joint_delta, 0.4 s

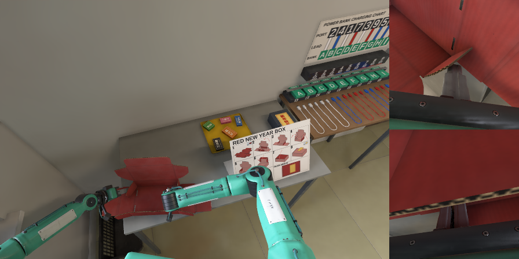R joints 65 9 -103 95 33 -85 106, 545 48 818, 51 -9 -86, 17 99 0, 2. L joints 56 67 -90 100 104 -19 15, 580 312 848, 46 -58 -68, 7 78 -62, 0. Torso joints 702. Base. Camera 101 -42 1872, 63 -3 -78, -12 -99 -5

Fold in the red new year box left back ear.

R496500502487518514483498 L530500453588019490942500 T499 B500500500
